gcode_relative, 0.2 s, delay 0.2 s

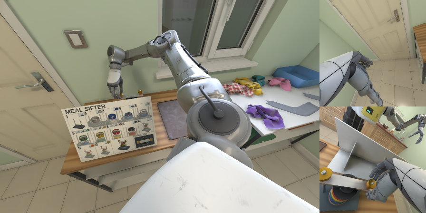R 637 -325 200, 1 1 -100, -52 85 0, 40, tips 14 23 134, 26 79 136, 7 78 135, -11 43 71. L 491 449 372, 0 0 -100, -100 0 0, 104, tips 9 10 133, 25 -112 135, 6 -113 135, -11 -113 131. Base. Head -51 45. Camera 106 -63 626, 44 -55 -71, -78 -62 0

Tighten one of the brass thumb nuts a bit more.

T1 G91 G1 X0.4 Y0.6 Z0.5 A-0.2 B0.3 C10.5 S39.8
T2 G91 G1 X0.0 Y1.0 Z-0.3
